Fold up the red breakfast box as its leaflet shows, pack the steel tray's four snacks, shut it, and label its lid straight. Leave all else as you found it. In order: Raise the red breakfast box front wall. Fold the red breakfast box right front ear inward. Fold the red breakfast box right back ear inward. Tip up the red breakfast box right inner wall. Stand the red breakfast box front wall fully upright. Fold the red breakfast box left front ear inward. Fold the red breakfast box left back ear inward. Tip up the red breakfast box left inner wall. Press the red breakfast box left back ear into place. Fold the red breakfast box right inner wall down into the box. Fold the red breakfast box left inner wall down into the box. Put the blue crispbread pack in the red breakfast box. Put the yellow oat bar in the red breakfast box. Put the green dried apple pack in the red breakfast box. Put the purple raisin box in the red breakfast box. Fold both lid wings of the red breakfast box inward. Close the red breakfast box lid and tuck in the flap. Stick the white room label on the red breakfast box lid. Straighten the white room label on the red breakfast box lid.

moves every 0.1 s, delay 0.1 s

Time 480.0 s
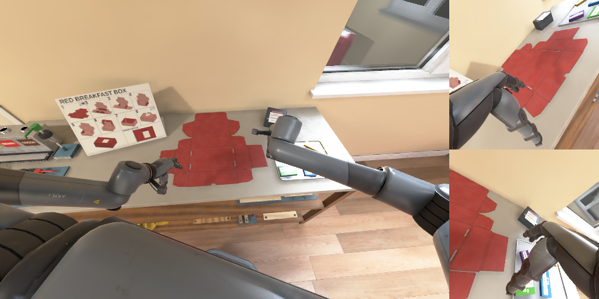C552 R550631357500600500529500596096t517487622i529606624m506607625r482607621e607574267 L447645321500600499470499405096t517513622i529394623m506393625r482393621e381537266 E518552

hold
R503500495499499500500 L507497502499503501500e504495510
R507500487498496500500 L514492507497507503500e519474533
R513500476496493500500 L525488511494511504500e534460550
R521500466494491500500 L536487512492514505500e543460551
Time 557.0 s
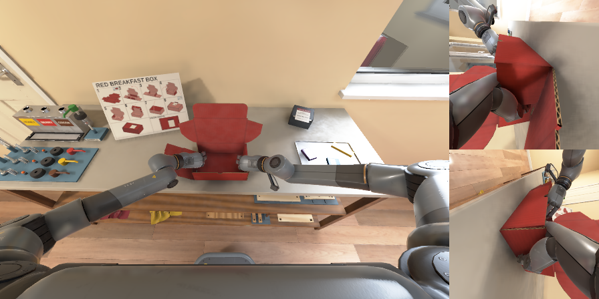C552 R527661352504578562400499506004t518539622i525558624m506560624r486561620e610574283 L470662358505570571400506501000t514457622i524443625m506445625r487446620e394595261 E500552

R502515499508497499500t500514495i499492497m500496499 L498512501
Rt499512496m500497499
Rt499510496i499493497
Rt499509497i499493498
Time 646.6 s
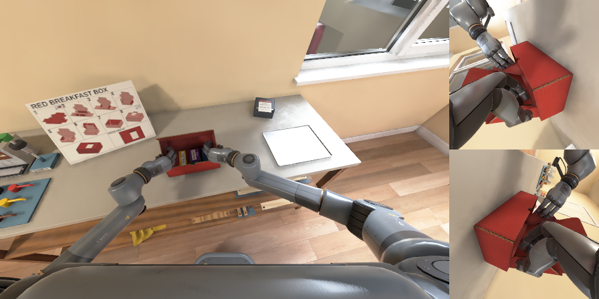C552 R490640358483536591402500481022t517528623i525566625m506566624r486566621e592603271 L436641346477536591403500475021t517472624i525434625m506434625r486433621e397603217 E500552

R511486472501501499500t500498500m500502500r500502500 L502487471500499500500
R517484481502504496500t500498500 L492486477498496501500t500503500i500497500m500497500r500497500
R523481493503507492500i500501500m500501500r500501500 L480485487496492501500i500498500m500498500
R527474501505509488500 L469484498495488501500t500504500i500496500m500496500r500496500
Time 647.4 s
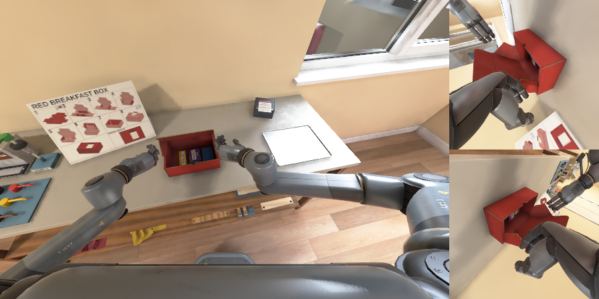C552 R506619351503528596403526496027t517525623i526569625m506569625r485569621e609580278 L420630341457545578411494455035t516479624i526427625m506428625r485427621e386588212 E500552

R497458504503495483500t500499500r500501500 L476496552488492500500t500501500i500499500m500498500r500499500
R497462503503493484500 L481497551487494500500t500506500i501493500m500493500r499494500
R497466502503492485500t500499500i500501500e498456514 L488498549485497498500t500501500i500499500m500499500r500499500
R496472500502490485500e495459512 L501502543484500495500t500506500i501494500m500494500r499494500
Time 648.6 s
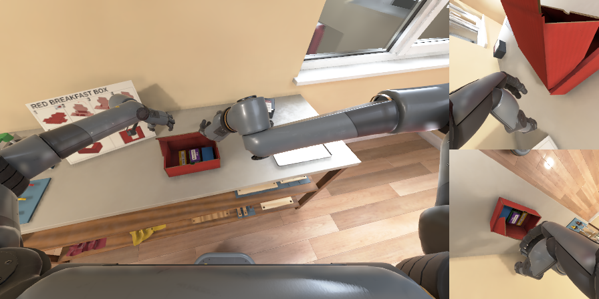C552 R492591350474528592449577462032t516523623i526571625m506571625r485571621e599535296 L427635384474591533406485468062t517492624i527414625m506414625r484414621e390567278 E500552

R481499498496485489500i500501500m500501500 L527502505486507489500t500502500i500498500m500498500r500498500
R481499498496484489500 L525502504487507490500t500507500i501493500m500493500r499493500
R481499498496484490500t500499500 L521502504490506492500t500508500i501492500m500492500r499492500
R483499498495484490500 L513501502494504496500
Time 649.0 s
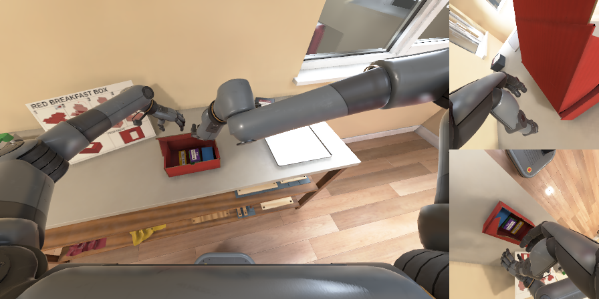C552 R483591349459538583472581449033t516522623i526572625m506572625r485572621e589524299 L439636385492598517402495480073t517498624i528408625m506408625r483408621e401570290 E500552

R483499498495484490500r500501500
R482498498496484491500 L500500499
R482499497496484491500t500499500i500501500m500501500
R482499498495485491500
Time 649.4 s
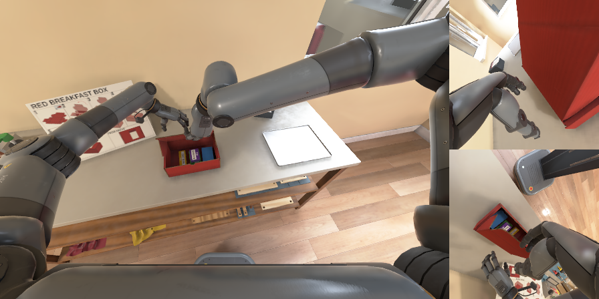C552 R475591348447549569497580440034t516522623i526572625m506572625r485573621e579518302 L441637386494599513402496483085t517504624i528403625m506403625r483403621e406570293 E500552

R485499499495487492500
R491499499497491495500
R497500499
R500500499
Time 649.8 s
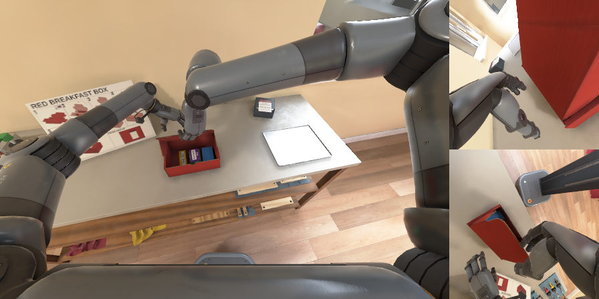C552 R469591347442558557515576437036t516521623i526573625m506573625r485573621e571519304 L441637385494599513402496483085t517504624i528403625m506403625r483403621e406570293 E500552

hold
hold
hold
R499508500t501500500i500499500m500499500r500499500e497500501 L500507498
R498516500t501502500i500498500m500498500r500498500e495504503 L500514496
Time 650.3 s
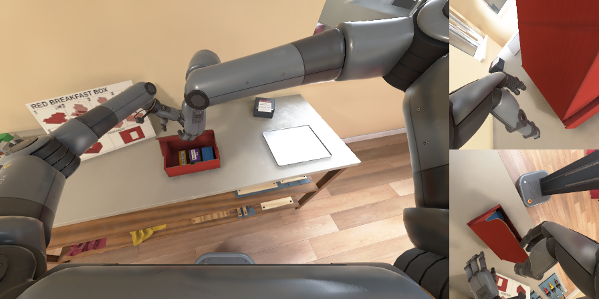C552 R469591347442558557515576437036t516521623i526573625m506573625r485573621e571519305 L441637385494599513402496483085t517504624i528403625m506403625r483403621e405570293 E500552

R497520500t501506499i500496499e494507504 L500519494
R497521500t500501500i500498500m500498500r500498500e494508504 L500519494
R497524501t500504500i500499500e493510505 L500518495
R496524502t501511498i500495499m500496499r500498500e492511505 L500516496
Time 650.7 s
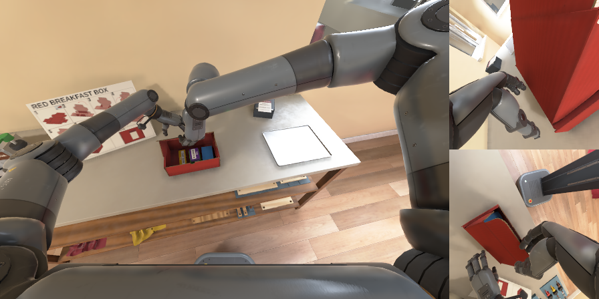C552 R468599347442558557515576437029t517524623i525568624m506571625r485571621e568522306 L441644383494599513402496483085t517504624i528403625m506403625r483402621e405573292 E500552

R497522501t502523494i499488497m500493498 L500511496
R497519503t502524492i499487496m500492498r500496500 L500507496499501500500
R497515507502501500500t503526489i499485495m500491498
R496509510503501501500t501514494i499491497r500495500 Li500499499
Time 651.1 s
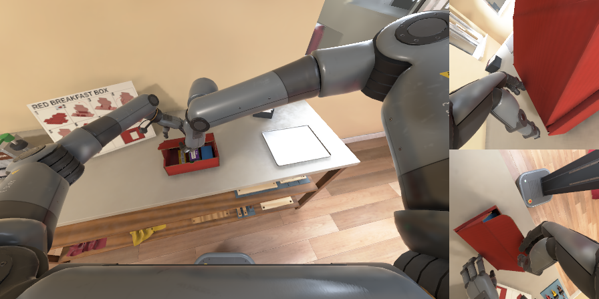C552 R467607346442559556515576436001t519543619i525558622m506563621r485569621e566526309 L440646384494599515402497481084t517504624i528404625m506403625r483402621e405575292 E500552

R496506510503501501500t501507498i499494499m500496501
R496505510503501501500t500500501i500497500m500498502r500495500
R497503507503501500500t500494502i500501501m500500502 Li500498500
R498502504503501500500t499488504i500504502m500501502r500494500
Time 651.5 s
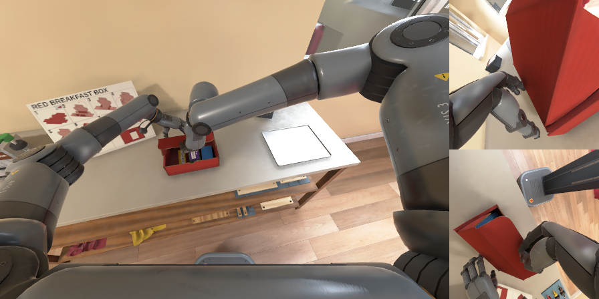C552 R467608346441558557515577438000t518547618i524556622m506560621r486564621e566526308 L440647383495599514402498480084t517504624i528404624m506403625r483402621e405575292 E500552

R498501503503500501500t499489504m500501502
Rt500495502i500501501m500500501r500495500
R499500503502501501500t502512496i499493498m500496499
Rt504527488i499485494m500491497
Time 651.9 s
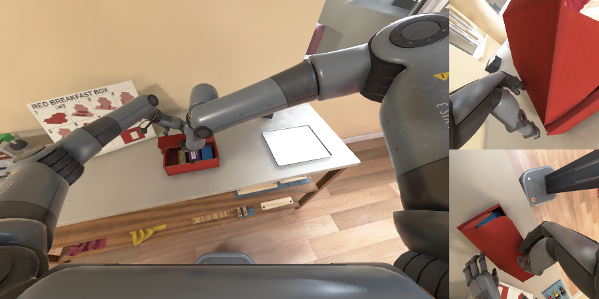C552 R467609346441556558514578440008t517535622i525558624m506561624r486558621e566526308 L441647383495599514402498481085t517504624i528402625m506403625r483402621e405575292 E500552

R499501503502500500500t505531484i499482492m500490496r500499500
R499501503503500500500t503522488i499487494m500493498r500498500
R500503502508501501500t503513494i499490496m500497500
R501505500513501503500t502506497i499493498m500499501r500497500
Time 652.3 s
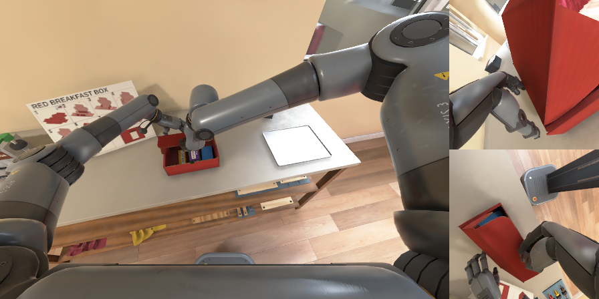C552 R467608347441554560514580442000t516548618i524554623m506553621r487556621e566525308 L441647383495599514402498481085t517504624i528402625m506403625r483402621e405575291 E500552

R501506497516500504500t501499500i500497499m500501501 Li500501500
R501506497517500504500t500492503i500501501m500503502r500498500
R500506498517500504500t499490503i500503502
R500507500517500504500i500503501
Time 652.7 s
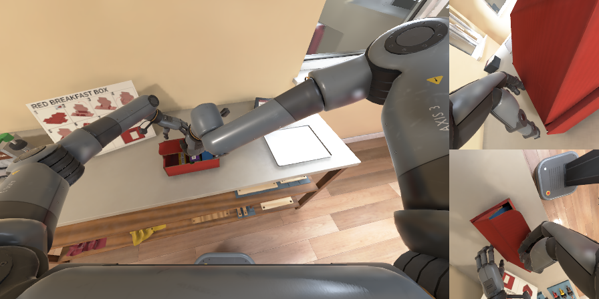C552 R467610346439538570510591460000t517544619i524555623m506554623r487553621e568528308 L441648383495599514402497482085t517504624i528403625m506403625r483402621e406575291 E500552

R500507502518500504500t500502499i500498499m500500499
R500507502517500504500t503520492i499488494m500495497
R500504500511500503500t505533483i498480490m500491495
hold
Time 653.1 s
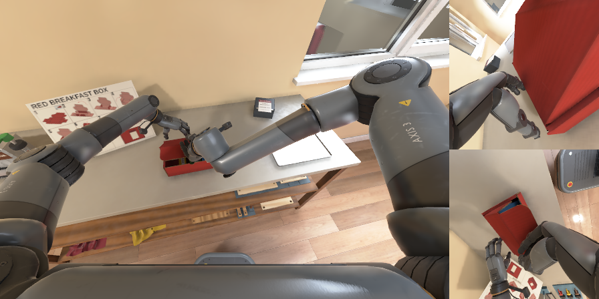C552 R467612346438517577505598483000t516542620i524554623m506554623r487552621e572541309 L441648382495599514402497482085t517504624i528403625m506403625r483402621e406575291 E500552

Rt504519490i499487494m500496498
Rt503510495i499492497m500498500
Rt502503498i500496499m500500501r500499500
R500502501503500501500t501496501i500500501m500502501
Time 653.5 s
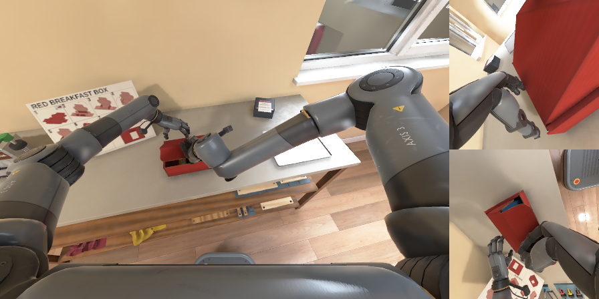C552 R467612346438513577504599486000t516547618i524554623m506553623r487552621e572543309 L441648382495599514402497482085t517504624i528403625m506403625r483402621e406575291 E500552

R500505501510500502500t500490503i500503502m500504502
R500507502515500503500
R500508502517500504500m500503501
R500508503517500504500t501510496i499493497m500498498 L501501499499500503500
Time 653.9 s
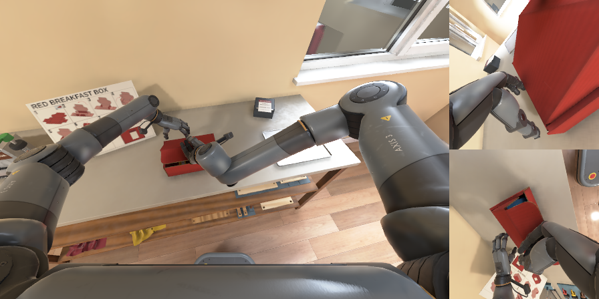C552 R467614347437499578500600501001t516538621i524556625m506555624r487551621e572549309 L441648382495599514402497482085t517504624i528403625m506403625r483402621e406575291 E500552

R500508503517500504500t504525488i499484492m500493496 L502499499498500507500
R500508504517500504500t505533482i498480489m500491495 L504497499498499510500
R499508504517500504500t505525487i499485492m500493497 L504496499497498513500
R499507505518499504500t504515492i499489495m500496498 L505495498497498515500
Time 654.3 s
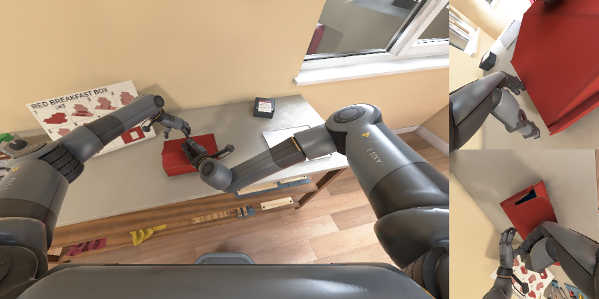C552 R467616348438477575495597525000t515548618i524552623m506553622r487551621e572561308 L441647382484598511403486481084t517504624i528404625m506403625r483402621e406573292 E500552

R499507506518499504500t503507496i499494497m500498499 L506495499496498516500
R500509506516500503500t501500499i500498499m500500501e488517497 L506495499496498516500i500498500
R499510504512500503500t500493502i500502501m500502501 L505495499497498516500
R499510504510500502500t500489503i500504502m500503501 L505496498497495513500i500497500
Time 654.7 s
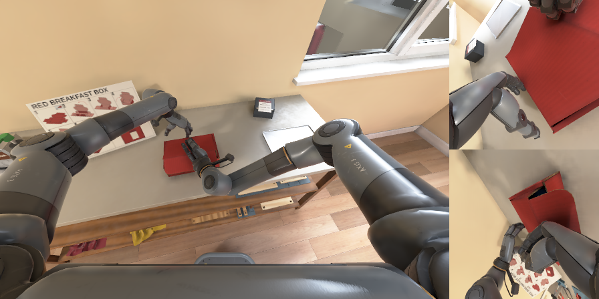C552 R466618350439459568490589545000t516547618i524554623m506554623r487551621e568570307 L442644382465593506408467479084t517504624i528405625m506403625r483402621e409570296 E500552

R499511505509500502500 L506498497497489509500i500497500
R499510505507500502500t500499501i500499500m500500501 L507500496497485505500
R499508504504500501500t502518493i499488495m500495498 L507500495498483504500e504496504
R500506505t505532484i498480490m500490495 L507500495498483504500i500496499
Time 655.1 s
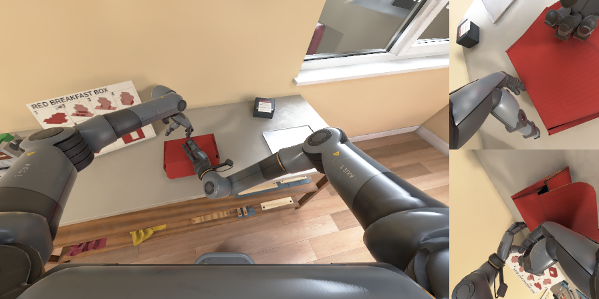C552 R466623351441449563488582556001t516539621i524556625m506556625r487551621e564576305 L444643380452588494419453465084t517504624i528404626m506403625r483402621e413568298 E500552

R500506505502499501500t505530484i499482491m500490495 L507499496498484504500
R500506503500500500500t500488505i501508503m500505502r499507500 L506499497498487503500t500498500i500497499m500501500
R500505502496500499500t501485505i501508503m500506502 L504499498499492502500t500493501i500502500m500502500
R500503500493500499500t500483504i501510502m500510502r499508500 L502499499499496502500t500501500i500500499m500499500
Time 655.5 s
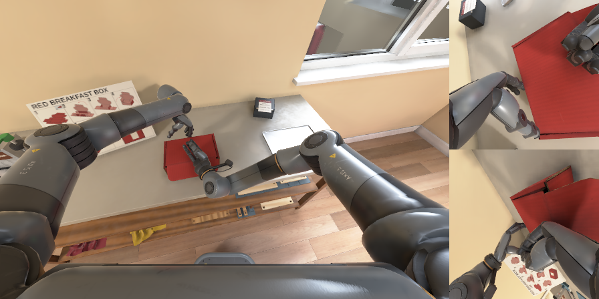C552 R465625353441449563488582555000t515545619i524555624m506555624r487554621e562577305 L446643379451585481430448450084t517503624i528402625m506403625r483402621e414567300 E500552

R501503498491500498500t500489502m500509501 L501499499498498502500
R501504497490500498500t500494501i500505500m500508500r500505500 L501498499498497502500t500505499i500498499m500497500r500498500
R501505496488500497500t501497501m500505500 L502498499498495502500i500498500
R501505496486500497500t501496500i500504499m500506499r500505500 L502498498498494503500t500503500i500497500m500498500r500498500
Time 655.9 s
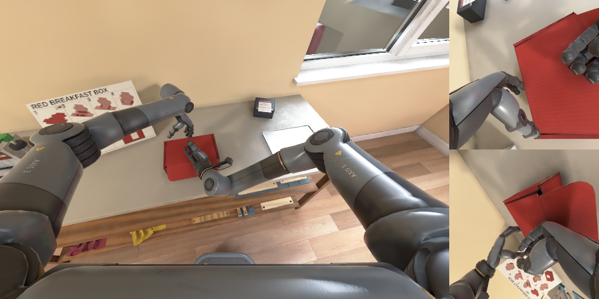C552 R466627352439460569490590543017t516531623i525563626m506566625r486561621e565575305 L446642378449583477435445448086t517504624i528402624m506401625r483402621e416567301 E500552

R501505495485500497500t501497500 L502498498498493503500
R501506494485500497500t500495500i500504499m500506499r500505500 L501498498498493502500t500502500i500497500m500498500r500498500
R501506494485500497500i500503500m500504500 L501499499498493502500
R502506494484500496500t500497501r500503500e502483505 L502499498498492502500t500502500i500497500m500498500r500498500
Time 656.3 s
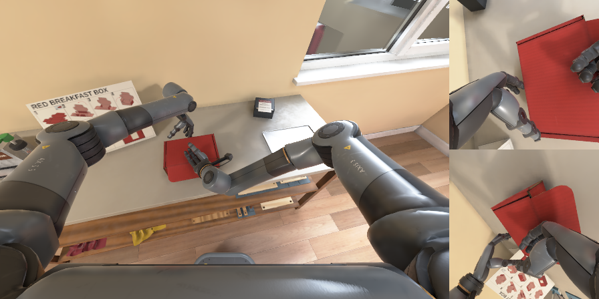C552 R466630351438479576495597522025t516527623i525567625m506570624r486566621e568571306 L447641377449580469442441443092t516507624i529398624m506400625r483400621e419567302 E500552

R502508492483500496500e501482505 L502498498498490502500i500499500
R502510490482500496500i500501500m500505500r500502500e501483504 L502498498498488501500t501502499m500497500r500497500
R502511490482500496500m500507501e499483504 L501499497498487501500
R502512492482500496500t500499500i500501500m500510501e497482504 L502500497499486501500t500502500i500499500m500497500r500497500
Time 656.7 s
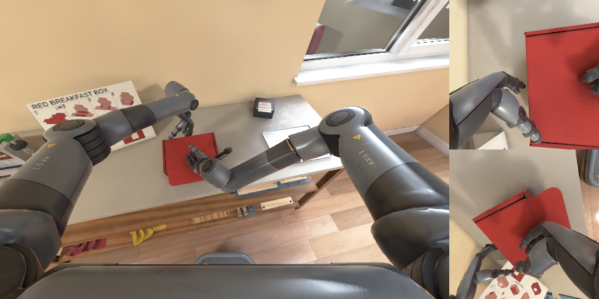C552 R466633348437502578501600498026t516524624i526569625m506565623r485569621e568563309 L448641376453578459454438437096t517509623i529396624m506397625r482397622e421567303 E500552

R501513493482500496500i500501500m500511502r500501500e494481504 L501500498500486500500
R501513495483501496500m500512502 L501500498500486500500t500502500m500498500
R502512495484501497500m500512502 L501501498500487500500
R502511495485500497500i500503500m500513502 L502500498501487499500i500498499r500499500
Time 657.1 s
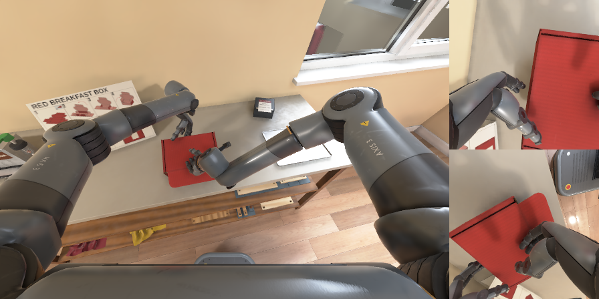C552 R467636345438524575506597475027t516523624i525568624m506566623r485570621e566553311 L449640374461577450467438429096t517511623i529397624m506395625r482395621e421567303 E500552

R502512495485500496500i501506501m500515503 L503500497501486499500
R501513496485500496500 L502501497502486499500t500501500i500497499m500499500r500498500
R501514498484500496500i501513503m500516504 L502502498503486499500
R501515499486501496500i501516503m500516503 L502502499503487499500t500501500e490498495
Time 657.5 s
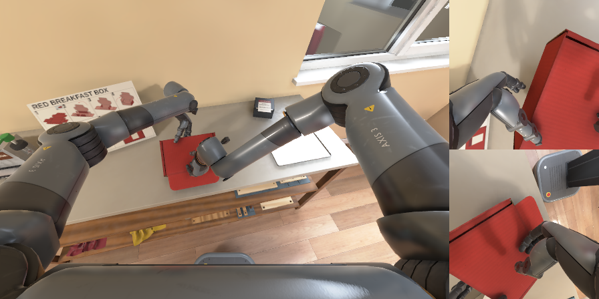C552 R467639342439544566511587451023t516523624i525558622m506567623r485570621e561542312 L450640373474579445483440422096t517513622i529397624m506394625r482393621e419568303 E500552

R501516500489501496500t501501500i502521504m500515503 L502504498505490499500
R502517501491501497500i502523505r500499500 L501504498506493499500
R502518502491500497500i502527506e479496498 L501505498507494499500
R502519501492500497500t500501500i503530506m500516505e484502499 L501505499508494500500
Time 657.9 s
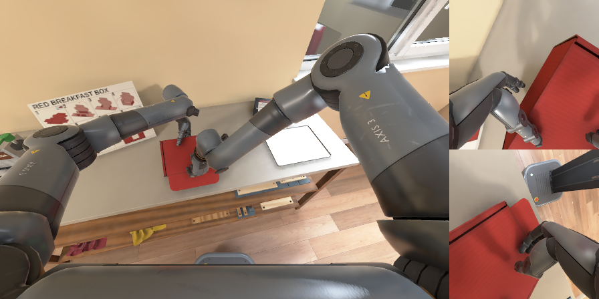C552 R468641341441556558513578439020t517524624i524554620m506567623r485570621e551532311 L452641371482584449494447415096t517514621i529394624m506394625r482393621e414568301 E500552

R502519500493501497500i503534506r500499500 L500507500508495500500
R502519500494501497500i503538506 L500506501507496500500t501497501
R502520500494500497500t500501500i504540506m500516505 L500507500508497500500
R502520500495500497500i504544505 L500508500507498499500t502495502
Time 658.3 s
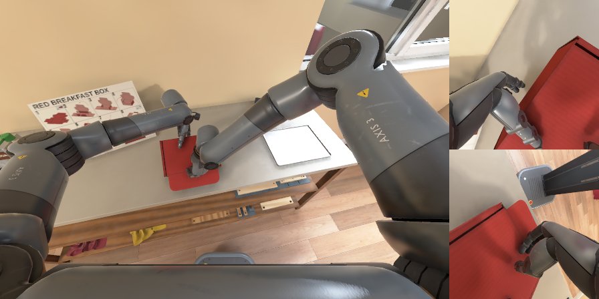C552 R468642340442562553515572433019t517525624i524553620m506567623r485569621e549531311 L453641370486590458500458409096t516516620i529394623m506394625r482393621e408569297 E500552

Ri504546505m500516505 L499507501t502494503
R502519502i504548504m500516505 L499507502t503492503
Ri504548504 Lt503491504
hold
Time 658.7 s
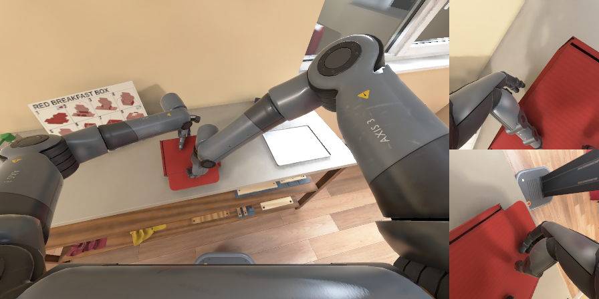C552 R468642340442563552515571431020t517525624i524555620m506568625r485569621e549533312 L453642370487592462501462408096t516517620i529394623m506393625r482393621e405569295 E500552

R502518503 L498505505t503490504
R501513504m500516504 L497503508t503490504
R500510506e498507501 L497502510t503490504
R499508509e498507501 L498500511
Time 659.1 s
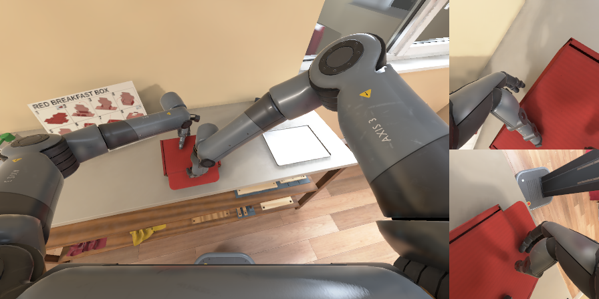C552 R468641340443563552516571431024t517525624i525559622m506572626r485569621e550532311 L452641371487592462501462408096t517512622i529394623m506393625r482393621e406569295 E500552

R499508510498500499500m500511502e499510502 L499499509
R498510511m500507502 L499500506
R498511512m500504501 Lt499503499
R498512512m500501501 Lt498506498
